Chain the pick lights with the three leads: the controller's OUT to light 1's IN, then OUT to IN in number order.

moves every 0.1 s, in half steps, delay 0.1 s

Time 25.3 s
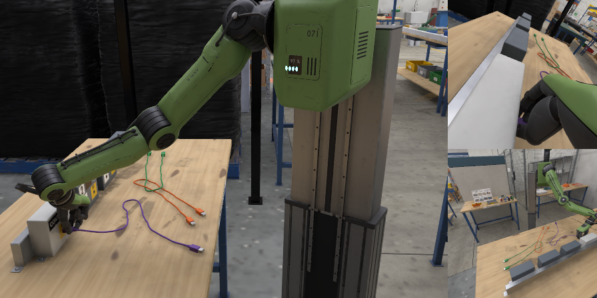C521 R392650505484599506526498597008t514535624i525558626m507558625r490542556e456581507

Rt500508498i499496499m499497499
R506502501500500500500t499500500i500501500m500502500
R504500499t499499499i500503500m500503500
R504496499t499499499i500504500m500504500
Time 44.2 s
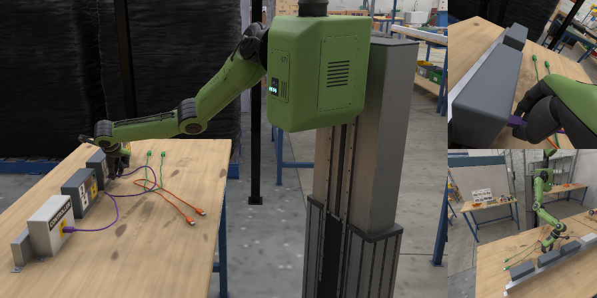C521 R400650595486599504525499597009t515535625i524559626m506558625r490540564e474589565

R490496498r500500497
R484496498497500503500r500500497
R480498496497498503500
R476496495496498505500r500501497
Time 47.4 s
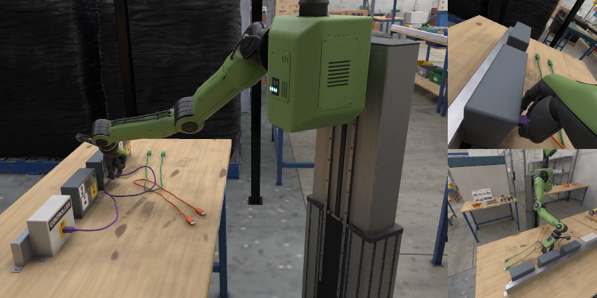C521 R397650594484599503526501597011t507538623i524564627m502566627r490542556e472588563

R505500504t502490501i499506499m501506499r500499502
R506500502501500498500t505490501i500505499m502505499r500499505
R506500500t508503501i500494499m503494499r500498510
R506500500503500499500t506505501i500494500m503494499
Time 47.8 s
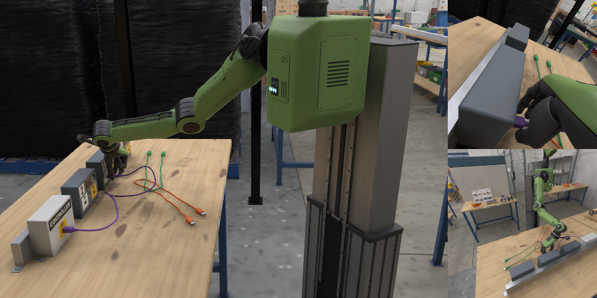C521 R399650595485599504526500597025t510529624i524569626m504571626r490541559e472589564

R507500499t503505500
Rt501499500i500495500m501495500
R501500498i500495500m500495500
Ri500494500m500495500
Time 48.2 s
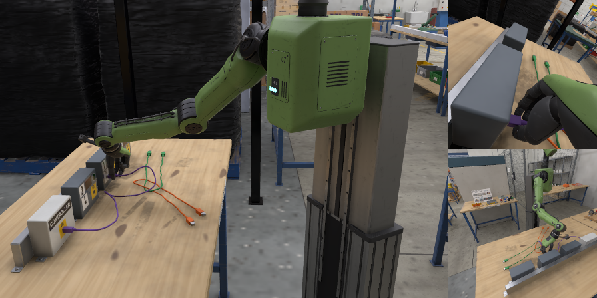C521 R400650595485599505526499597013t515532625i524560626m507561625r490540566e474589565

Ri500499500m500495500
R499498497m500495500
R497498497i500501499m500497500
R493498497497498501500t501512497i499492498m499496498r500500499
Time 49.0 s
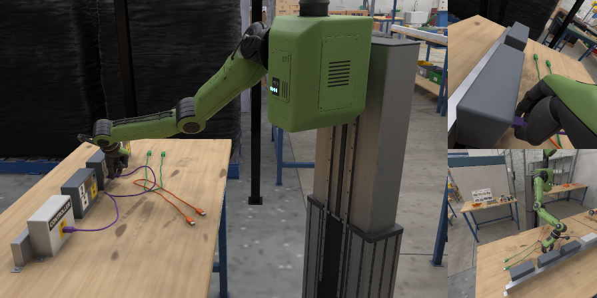C521 R399650595485599503526501597008t512535624i524558626m506558625r490540564e472589564

R469496492497496507500i497483493
R464494492497496507500t507527488i497484493m500486493r500500497
R461492491494496509500
R457492489496496509500t508526489m501486493r500501497
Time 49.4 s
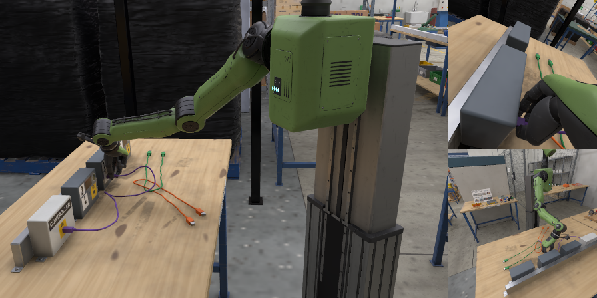C521 R397650595483598501526504597007t510536623i524558626m504559625r490540560e470587562

R456490487496496509500
R457488485
R457488485r500501498
hold
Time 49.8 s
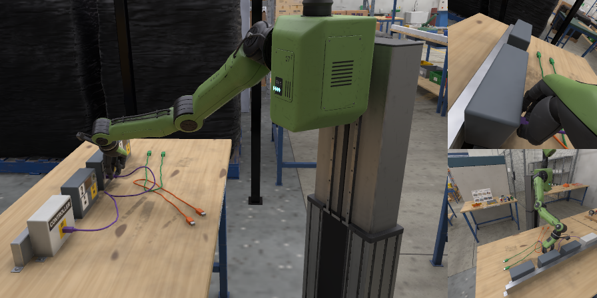C521 R397650595482598499526505596008t510537623i524560626m504561626r490541558e469587562

R458486487
R456486491r500501499
R457486496
R457488496
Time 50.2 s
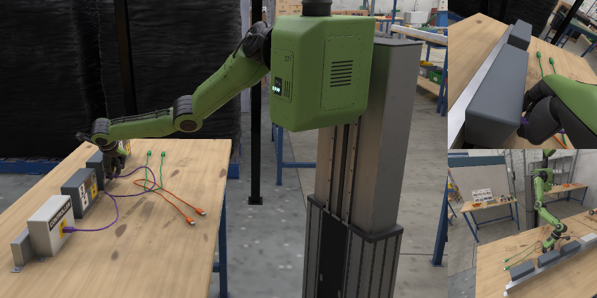C521 R396650595483598500526505596008t510538623i524560626m504561626r490542556e469587562

R457492494498494510500
R456490491
R456488491
hold
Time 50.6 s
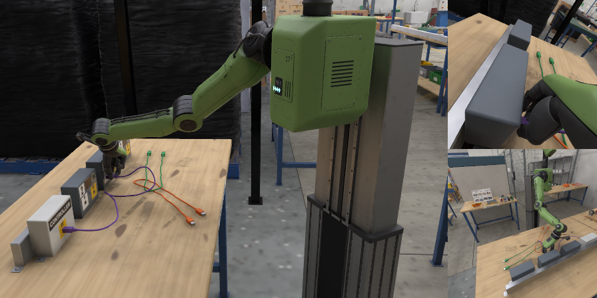C521 R396651595482598500527505596008t509538623i524560626m504561626r490543556e469587561

R457488489
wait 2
R469490492500494506500
R483492495503496503500
R494496500504496500500
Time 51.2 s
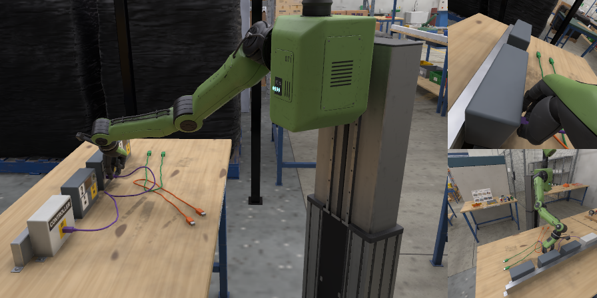C521 R397651595482598501526504596008t510538623i525560626m505561626r490543556e470588562

R503498503505496498500
R505498504503498499500
R506498502503500499500t504519493i497487496m500488495
R504498502t501507498i499496499m500497499
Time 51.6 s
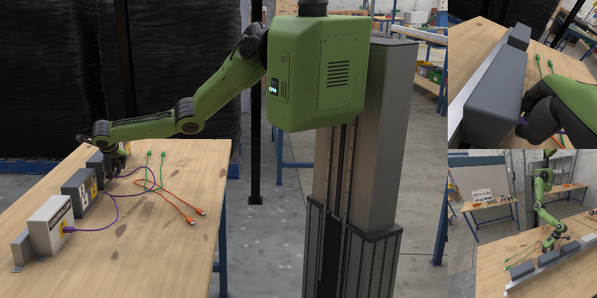C521 R397651595484599503525501597008t512536623i525559626m506559626r490543556e472589564

R501498503t499500500i500501500m499502500
Rt499499500i500503500m499503500
R501494503t499499499i500504500m499504500
R506480500503500497500t500498499i500505500m500505500
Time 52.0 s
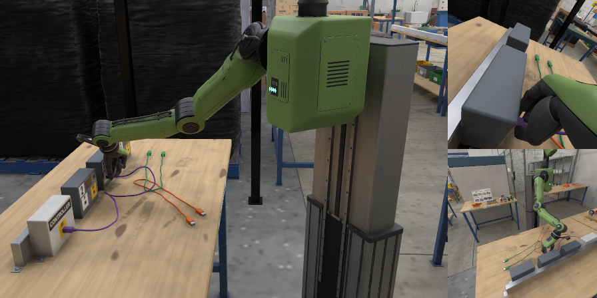C521 R398650595484599503525501597012t512533624i525560626m506561626r490543556e472588564

R513466499506502496500t502491499i499510499m500510499r500498504
R535458495511504494500t503490500m501507500r500499505
R557458486513502488500t503492501i499505500m501505500r500499505
R568472460511494483500t502497501i499501500r500499506
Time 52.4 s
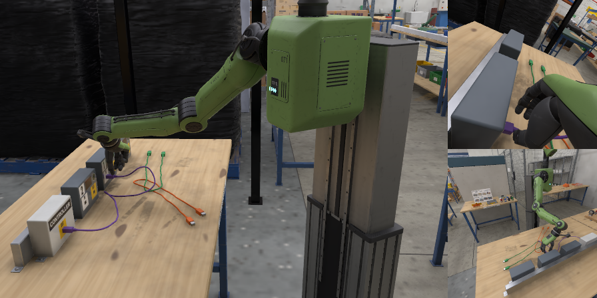C521 R403643595488599510527494596031t514524624i524570625m506570625r490541560e478590569

R563488435503482482500r500499505
R543498414496468488500r500499504
R527504401491456494500t500501500r500500502
R530510398488452497500
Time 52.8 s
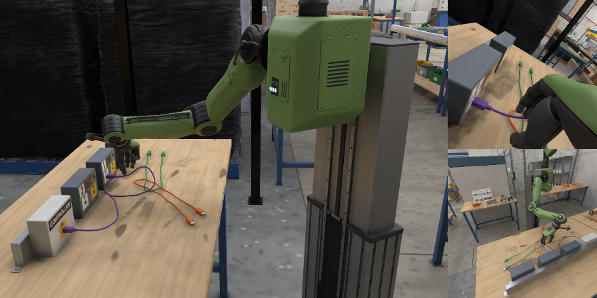C521 R414640583496599511514489599033t515523624i524570625m506571626r490540565e485594571

R541514402488454497500
R555518412487462495500
R563524420486472492500
R570522423487476490500
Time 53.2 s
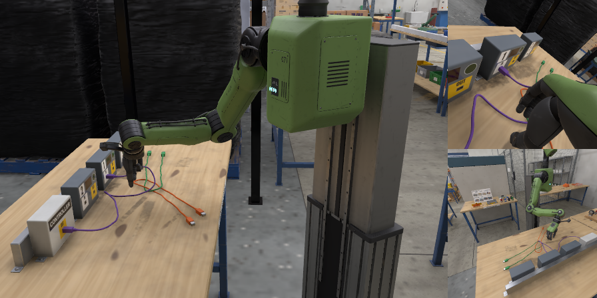C521 R423643563496600501481498598032t515523624i524570625m506571626r490540566e497600571

R574516424486476492500
R577510427486478492500
R580506431484480491500
R583502434484484491500
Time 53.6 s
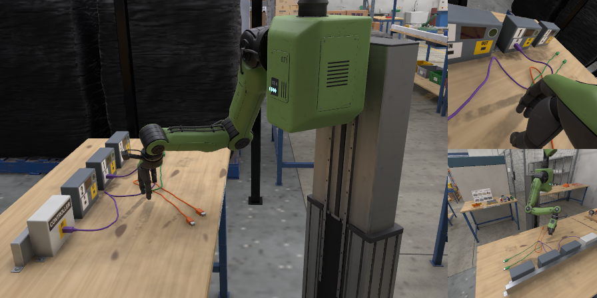C521 R439646547502600491464509593032t515523624i524570625m506571626r490540566e509605569

R584500435482484491500
R586498437482486491500
R587498440483488489500
R585498444481488488500
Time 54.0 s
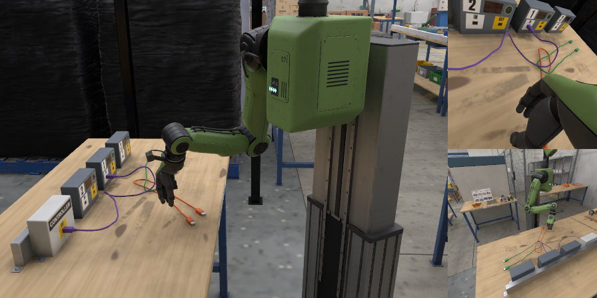C521 R458646533510597480454523586032t515523624i524570625m506571626r490540566e523609565

R578498450482490491500
R549500468487494495500
R516500487
hold
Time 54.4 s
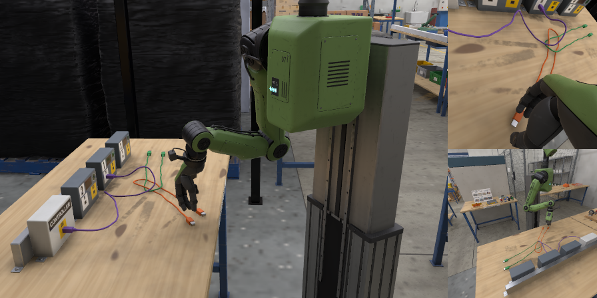C521 R473645523517594470450535579032t515523624i524570625m506571626r490540566e535611561

hold
hold
hold
B500500498
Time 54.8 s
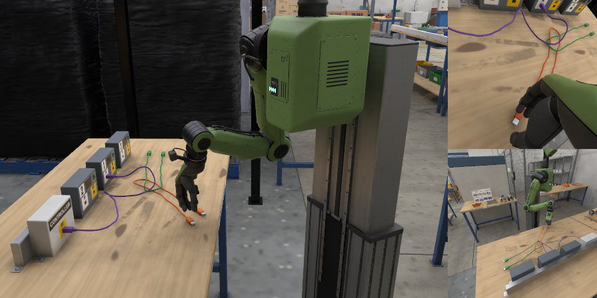C521 R473645523518593469450536579032t515523624i524570625m506571626r490540566e536611560

B500500494
B500500488
B500500482
B500500475
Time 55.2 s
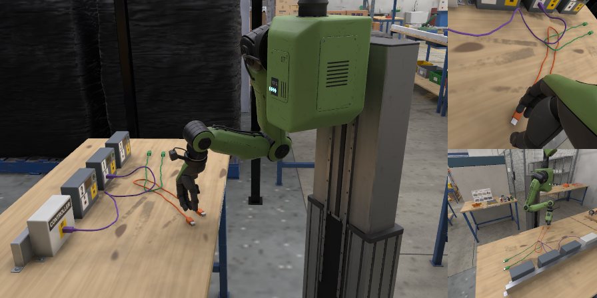C521 R474645525517593469452536580032t515523624i524570625m506571626r490540566e538611561

R502500501 B500500469
B500500464
B500500458
B500500453
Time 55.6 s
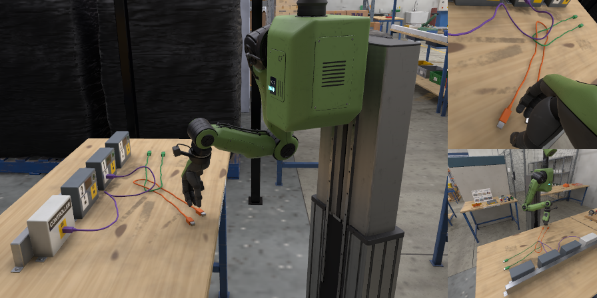C521 R477645533514593467460536584032t515523624i524570625m506571626r490540566e545611563

R500500500500502500500 B500500448
B500500444
B500500439
B500500434
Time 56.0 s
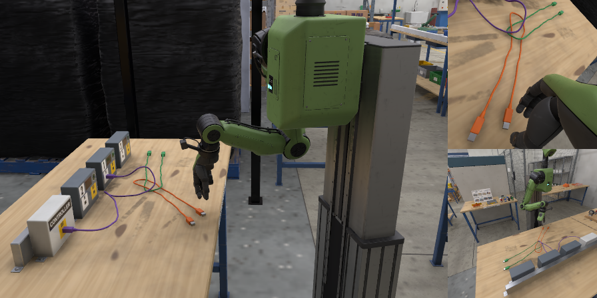C521 R483645544509593466472536589032t515523624i524570625m506571626r490540566e553611564

R502500500 B500500430
B500500427
B500500424
B500500421
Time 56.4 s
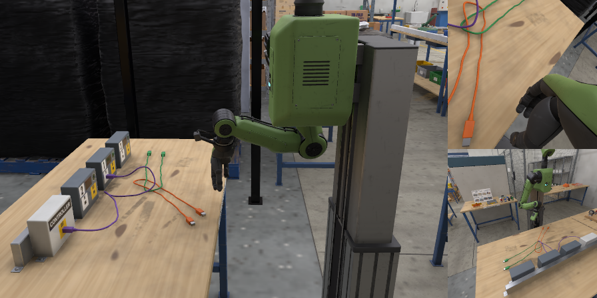C521 R496645560501593464494536593032t515523624i524570625m506571626r490540566e571611563

B500500419
B500500417
B500500415
B500500414
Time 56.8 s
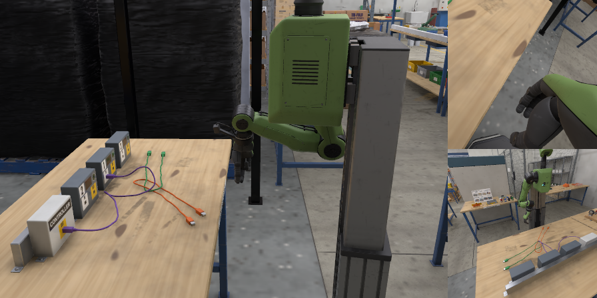C521 R514645574492593465517536592032t515523624i524570625m506571626r490540566e587611558

B500500414
B500500414
B500500414
B500500414
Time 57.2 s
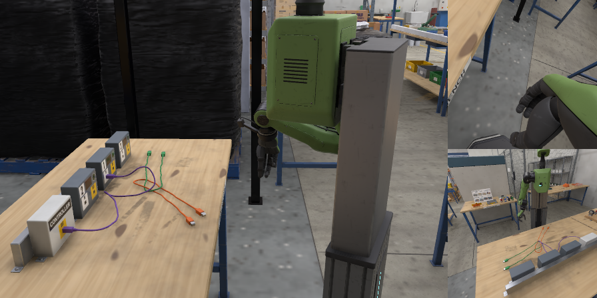C521 R533645582484593468537536586032t515523624i524570625m506571626r490540566e599611552

B500500416
B500500418
B500500420
B500500423
